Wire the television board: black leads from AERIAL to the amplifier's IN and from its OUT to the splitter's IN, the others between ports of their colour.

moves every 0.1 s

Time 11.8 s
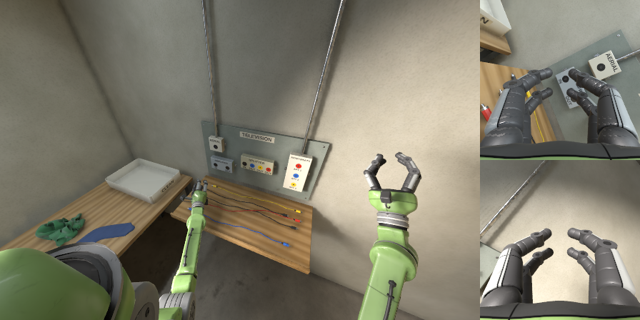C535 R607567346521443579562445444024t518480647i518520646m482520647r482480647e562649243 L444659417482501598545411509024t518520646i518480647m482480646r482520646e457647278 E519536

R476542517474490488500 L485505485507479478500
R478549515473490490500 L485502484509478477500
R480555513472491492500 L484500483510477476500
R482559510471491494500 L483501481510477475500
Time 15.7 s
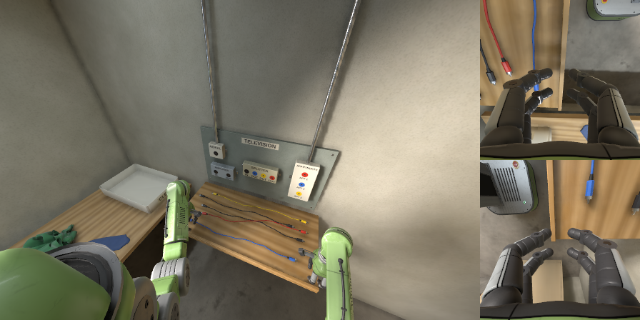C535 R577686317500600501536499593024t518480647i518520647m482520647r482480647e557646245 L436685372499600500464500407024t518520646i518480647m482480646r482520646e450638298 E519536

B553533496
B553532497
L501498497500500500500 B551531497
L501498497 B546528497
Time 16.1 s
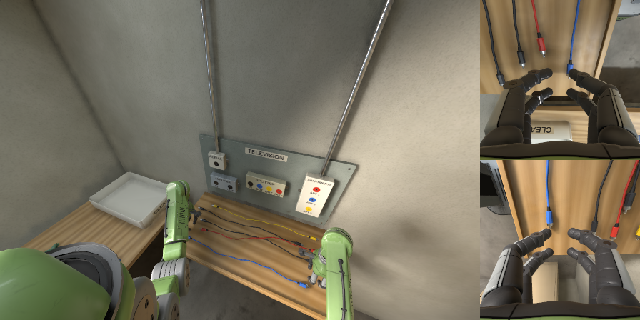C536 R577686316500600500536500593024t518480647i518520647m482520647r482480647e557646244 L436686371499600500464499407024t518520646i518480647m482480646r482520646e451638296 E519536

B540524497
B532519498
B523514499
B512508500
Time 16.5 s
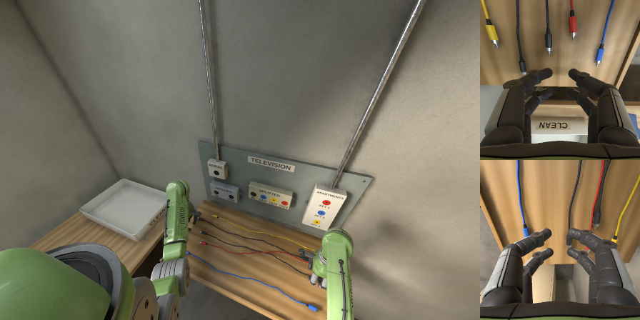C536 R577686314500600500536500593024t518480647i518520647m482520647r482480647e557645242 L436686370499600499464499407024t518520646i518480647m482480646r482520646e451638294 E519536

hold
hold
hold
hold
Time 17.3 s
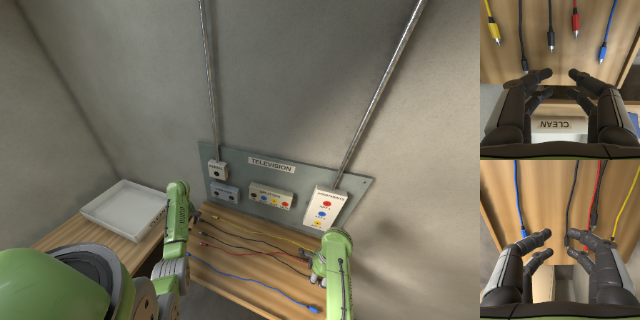C536 R577686316500600500536500593024t518480647i518520647m482520647r482480647e557645244 L436686371499600499463499407024t518520646i518480647m482480646r482520646e451638296 E519536

hold
hold
E498502
E487516
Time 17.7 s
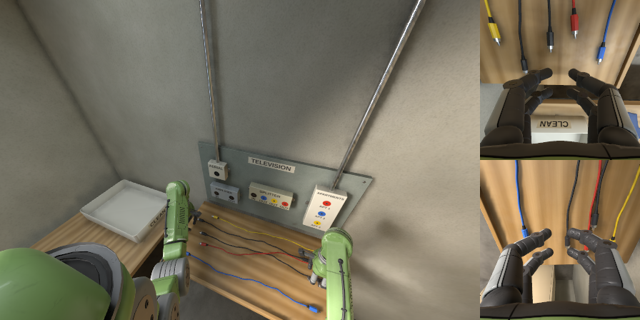C536 R577686316500600501536499593024t518480647i518520647m482520647r482480647e557646245 L436685371499600500464499407024t518520646i518480647m482480646r482520646e451638297 E519536

E470537
E458552
E462547
hold
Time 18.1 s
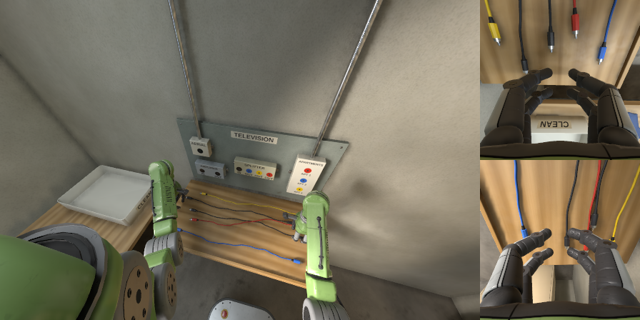C545 R565683327500600500523500597024t518480647i518520647m482520647r482480647e555643253 L418683363499600499476499403024t518520646i518480647m482480646r482520646e442635291 E511545

hold
hold
hold
hold
hold
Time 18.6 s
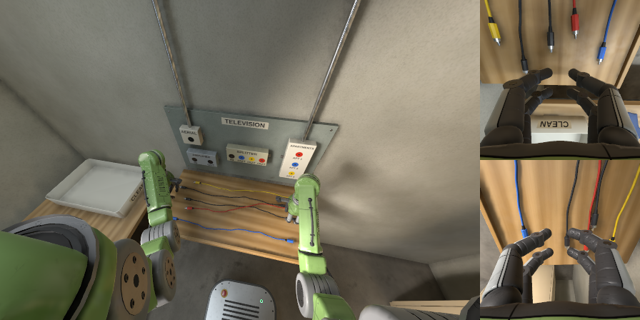C548 R561682330500600501519500598024t518480647i518520647m482520647r482480647e554642256 L413682361499600499480499402024t518520646i518480647m482480646r482520646e440634290 E509548

hold
R500500501 L501499501
R501501504500499500500 L501501504
R501504513500498501500 L501504513500500499500
R502507522500496501500 L502507522
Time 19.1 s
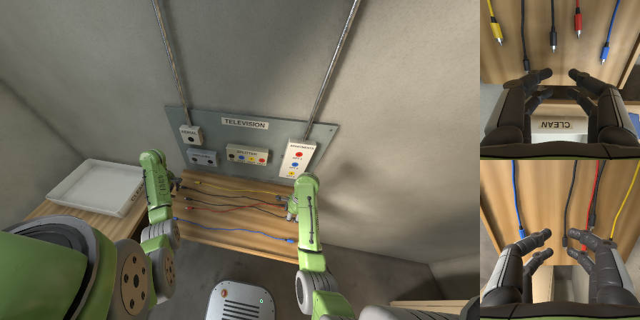C548 R561683333499600500518500598024t518480647i518520647m482520647r482480647e554641259 L413683363500600499480499402024t518520646i518480647m482480646r482520646e439633293 E509548

R503510532500495501500 L504509532500500499500
R504511536500496501500 L505511537500500498500
R504509533500497501500 L505510534
R505507526501498501500 L505508527
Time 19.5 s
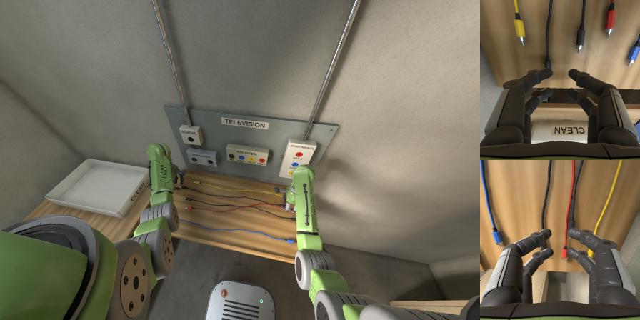C548 R562688346498600499512501599024t518480647i518520647m482520647r482480647e555638271 L415687377502600498480498402024t518520646i518480647m482480646r482520646e437627304 E509548

R504504515 L505504516
R502501505 L503500507
R501500500 L501499501
hold
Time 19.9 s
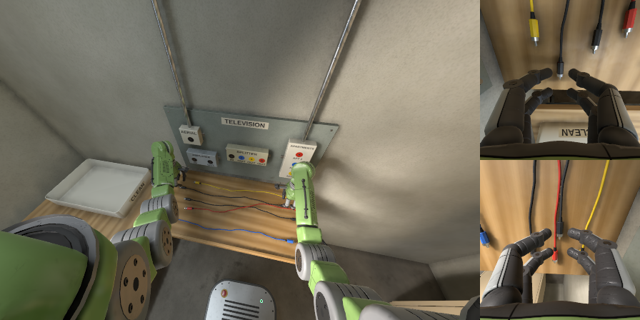C548 R563689351497600500512500599024t518480647i518520647m482520647r482480647e556637275 L416689382502600499480499402024t518520646i518480647m482480646r482520646e437623308 E509548

hold
hold
hold
hold
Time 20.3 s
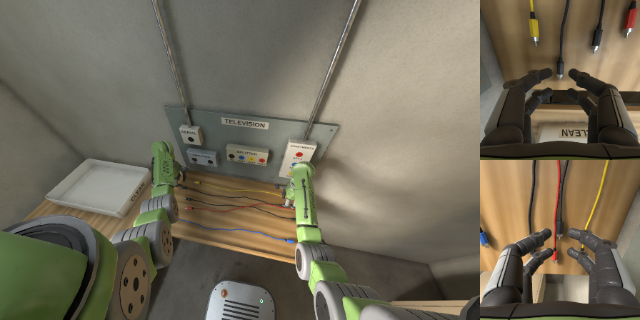C548 R563689351497600500512500599024t518480647i518520647m482520647r482480647e556637275 L416689382502600499480499402024t518520646i518480647m482480646r482520646e437624308 E509548

R498499499 L503500497
R495501499500501500500 L506502497
R490505500500503500500 L511507496501501500500
R487510501500504500500 L514513497
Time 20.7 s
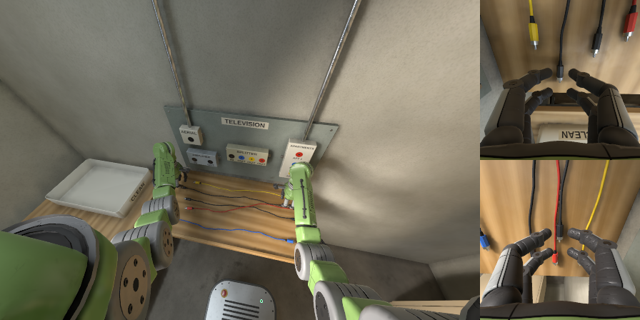C548 R561690352497600500513500599024t518480647i518520647m482520647r482480647e555637275 L418691382502600499480500402024t518520646i518480647m482480646r482520646e438625308 E509548

R489514501500503500500 L512519497
R494516500500502500500 L507522498
R497516499 L503521498
R499513498 L502517498
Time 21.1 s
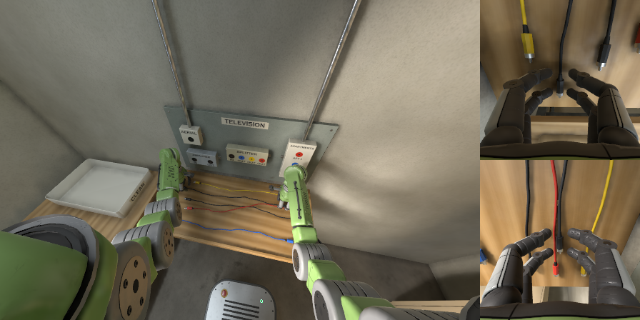C548 R558696352498600500517501599024t518480647i518520647m482520647r482480647e554637275 L421699381502600499479500402024t518520646i518480647m482480646r482520646e439626307 E509548

R500508498501500500500 L501510498
R501503499 L500505498
hold
Lm500499501
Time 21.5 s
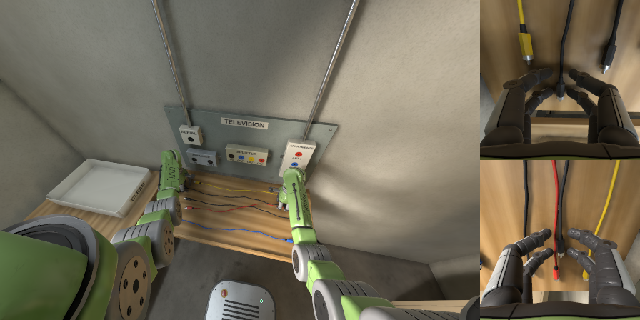C548 R557699353498600500517500599024t518480647i518520647m482520647r482480647e554638276 L421701382501600500479501402024t518520646i518480647m482481646r482520646e439626308 E509548

Lr500500501
hold
Li500499500m500498501
hold
R499500500
Lm500497501
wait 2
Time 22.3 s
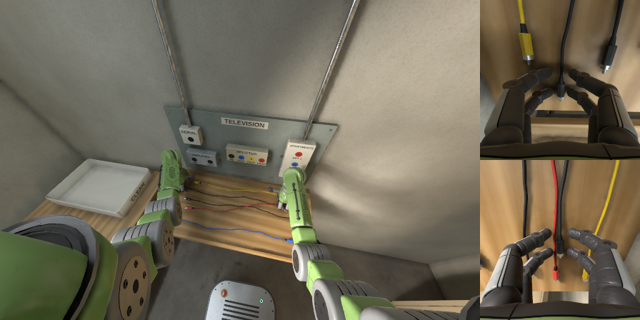C548 R557699353498600500517500599024t518480647i518520647m482520647r482480647e554638276 L421701382501600500479500402024t518520646i518480646m482481646r482521646e439626308 E509548

R500499502500499500500 L500504498r500499501
R500499506500497500500 L500503498r500499502
R501500512500494500500 L500502498m500496502
R502500515500493500500
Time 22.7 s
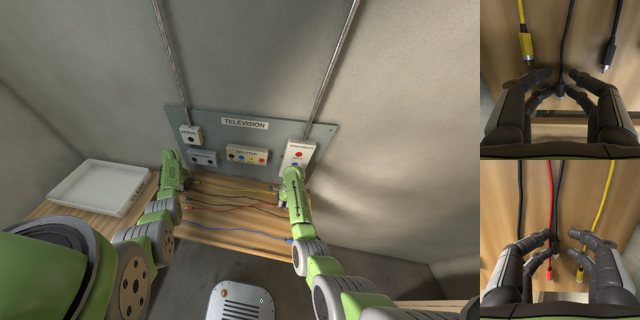C548 R558699356498600500511500599024t518480647i518520647m482520647r482480647e554636278 L421701382501600500480500402024t518520646i518480646m482480647r482520647e439626308 E509548

R502500513500494500500
R501500508500496500500
R500502502500500500500
R499504499500503500500 Lm500498500
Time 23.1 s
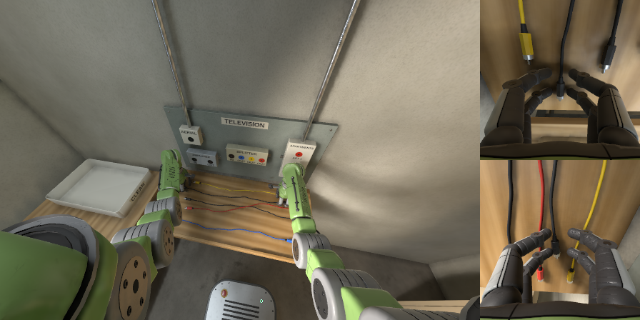C548 R558700359498600500508501600024t518480647i518520647m482520647r482480647e554634282 L421701382501600500480500402024t518520646i518480646m482480647r482520647e439626308 E509548

R499506497500505500500
R500506498500504500500
R500504499501503500500
Lr500499500
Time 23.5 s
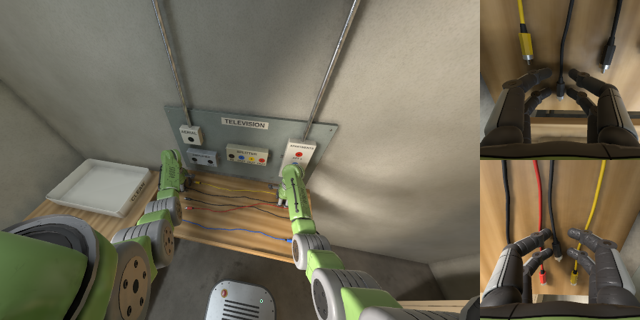C548 R558701359498600501513500599024t518480647i518520647m482520647r482480646e554635282 L421701382501600500480500402024t518520646i518480646m482478647r482519647e439626308 E509548

R500503498500500500500 Lr500501500
Lm500501500
Rt500504499i500497500m500497500r500502500 Lt500498500i500503500m500503500r500496500
R500502499t500506499i500495500m500495500r500505500 Lt500495500i500505500m500505500r500495500
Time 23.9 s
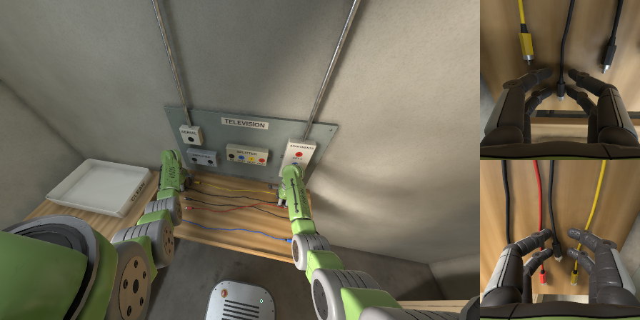C548 R558701359498600500513500599021t518482647i518519647m482519647r482480646e554635282 L421701382501600500479500402022t518519646i518481647m482479647r482520647e439626308 E509548

Lm500505500
Rt500504500i500495500m500495500r500505500 Lt500495500i500505500m500506500r500494500
Rt500504500i500495500m500495500r500505500 Lt500495500i500505500m500505500r500495500
Rt500504500i500495500m500495500 L501502497t500496500i500505500m500505500r500495500
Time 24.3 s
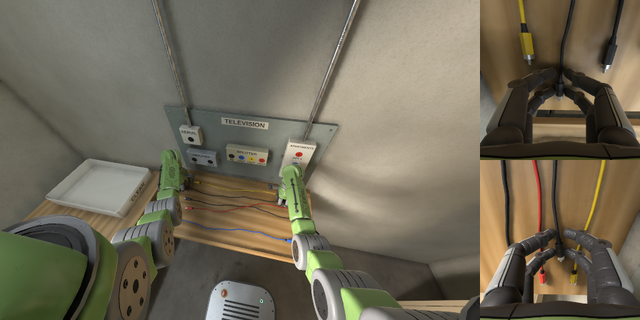C548 R558701359498600500513500599009t518488646i518513647m482515647r482485647e554635281 L421701382501600500479501402009t518512646i518487647m482484647r482514647e439626308 E509548

Rt500504500i500495500m500495500r500505500 Lt500495500i500505500m500505500r500495500
Rt500504500i500495500m500500499r500499500 Lt500496500i500505500m500501500r500499500
Rt500504500i500495500m500500499r500499500 Lt500495500i500505500
R500503498t500505500i500495500r500499500 Lt500495500i500505500
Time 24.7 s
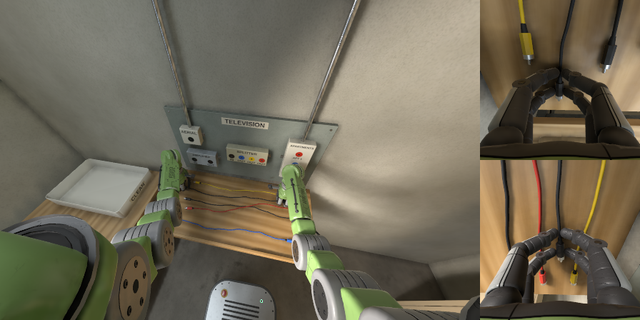C548 R558701359498600500513500599002t518491647i518509647m482515646r482486646e554635281 L421701382502600500479501402001t518508647i518491647m482485647r482514647e439626308 E509548

Rt500505500i500494500m500501500 Lt500495500i500506500
Rt500502499i500496499 Li500507499
Rt500515492i500478489m500480492r500520491 Lt500485492i500522489m500521491r500480491
Rt500528482i500461473m500462478r500538477 Lt500471482i500539473m500539477r500462477
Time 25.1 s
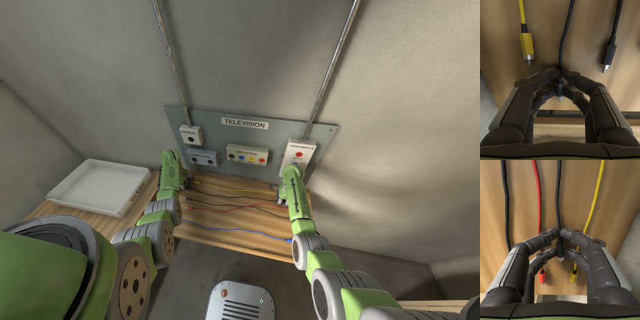C548 R558701359498600501513500599000t518491647i518508647m482513646r482488646e555635281 L421701382502600500479501402000t518508648i518492648m482487646r482512646e439626308 E509548

R500502498t500537473i500451457m500453464r500547463 Lt500462471i500550456m500548462r500452462
R500498497m500454465r500546465 L501498497t500463472m500547463
R500493497 L500493497i500549457r500453463
R500482499i500452458 L500482498
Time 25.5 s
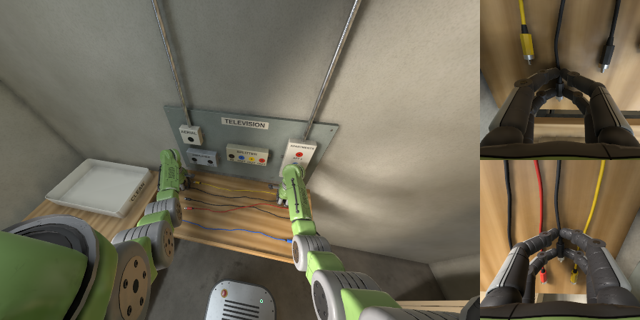C548 R558699358498600500513500599000t519492647i518508647m482512645r482489645e555635280 L421699381502600500479500402000t518506647i518492648m482488646r482511646e439626307 E509548

R501473499 L500473498t500464473
R501476498 L500475498
R501485498 L500484498
R501493499 L500492499
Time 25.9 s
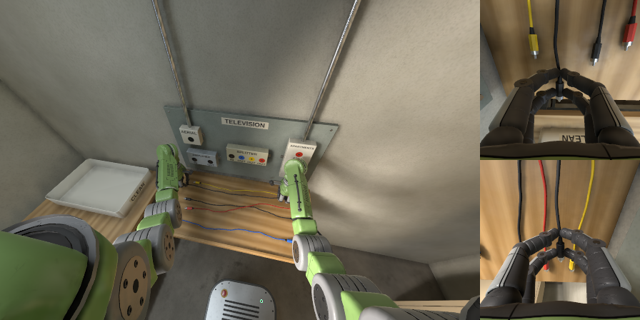C548 R558691358498600500513500599000t519492647i518508647m482512645r482489645e555634281 L421691381502600500479501402000t518506647i518492648m482488646r482511646e440626306 E509548

hold
hold
hold
hold
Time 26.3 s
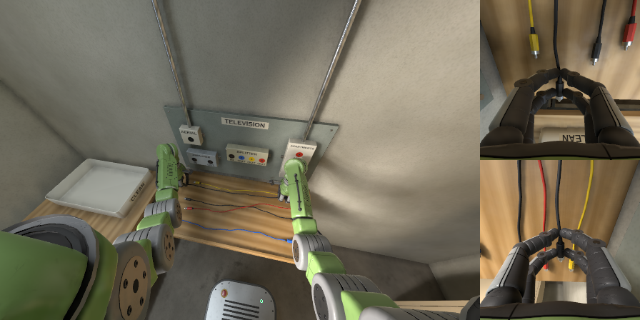C548 R558691358498600500513500599000t519492647i518508647m482512645r482489645e555634280 L421691381502600500479500402000t518506647i518492648m482488646r482511646e440626306 E509548

hold
R501500498
R501500497
L501499499
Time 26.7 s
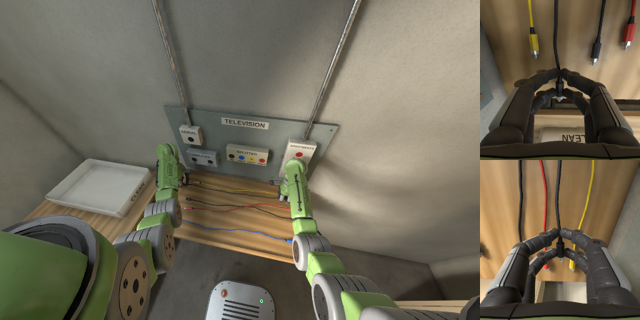C548 R558691358498600500513500599000t519492647i518508647m482512645r482489645e555634280 L421691381502600500479500402000t518506647i518492648m482488646r482511646e440626306 E509548

hold
R501499499
hold
R501498498 L500498498
R500497497 L500497497500501500500
R498491492501496500500 L500492494500504500500
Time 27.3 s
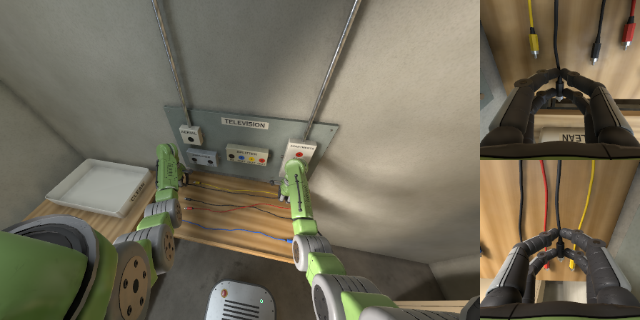C548 R559691357498600500513500599000t519492647i518508647m482512645r482489645e555634280 L421691381502600500479500402000t518506647i518492648m482488646r482511646e440626306 E509548

R495482487502490499500 L501485489500509501500
R486471483504482499500 L504478484500516501500
R475462481504473499500 L510471480500524501500
R461457485505467499500 L518468480500529501500
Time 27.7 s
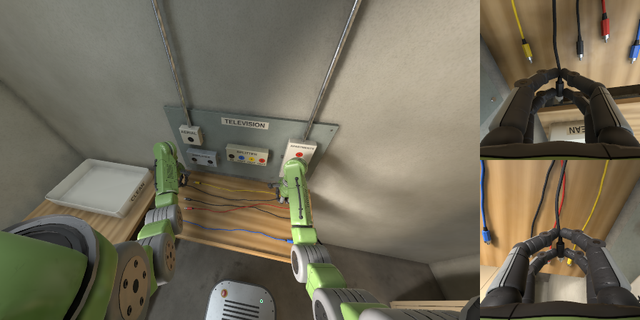C548 R553680351499600505488495599000t519492647i518508647m482512645r482489645e552636273 L422682375501600500458500409000t518506647i518492648m482488646r482511646e441629301 E509548

R448456493505465499500e483497501 L526467482501531501500
R439460501505465501500e481495511 L532471486501532502500
R436466509505464503500e481491517 L535476491500533502500
R436475512505464507500 L536483493500532503500
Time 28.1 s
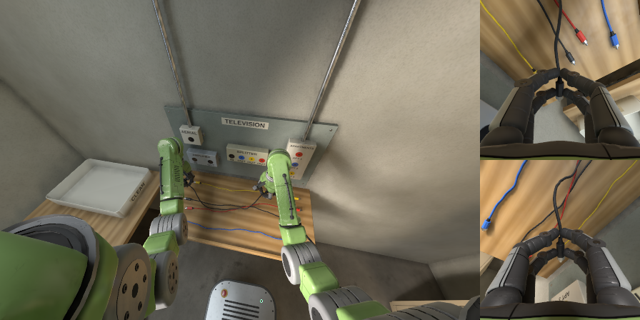C548 R529664352494599512442487581000t519492647i518508647m482512645r482489645e545635276 L434671370498600502423500436000t518506647i518492648m482488646r482511646e447630296 E509548

R437482512506464511500 L536489494500532504500
R438483512506465514500 L536492494499532504500
R440478513506466514500 L537490496498532504500
R446472517507470514500 L534487501498531505500
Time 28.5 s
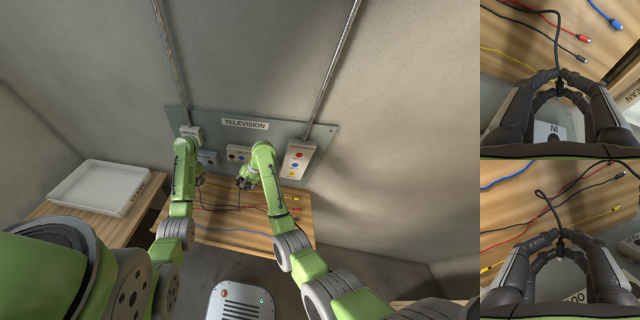C548 R503657358473596511414471542000t519492647i518508647m482512645r482489645e539630283 L448667368494600503403494477000t519506647i518492648m482488646r482511646e453628292 E509548

R456468520506477513500 L529484508497530505500
R471469522505486512500 L522483515496526504500
R486473523502493512500 L516484519497520504500
R497481520501498509500 L510488518498512503500
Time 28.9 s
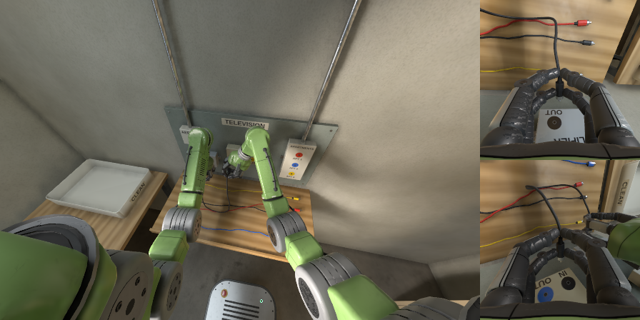C548 R489645367455589509413454519000t519492647i518508647m482512645r482489645e536622293 L458661373488599502402488514000t519506647i518492648m482488646r482511646e459622299 E509548

R502488516500499505500 L506492515499506502500
R504496510500500502500 L503495510
R502498505 L501497504500500500500
R501499501500500501500 L500499500
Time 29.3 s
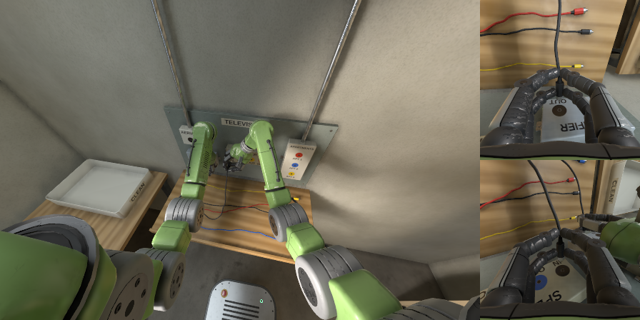C548 R489642372451587508415450519000t519492647i518508647m482512645r482489645e537618297 L459659378486599501403486520000t519506647i518492648m482488646r482511646e460618303 E509548

L500499499
hold
hold
hold
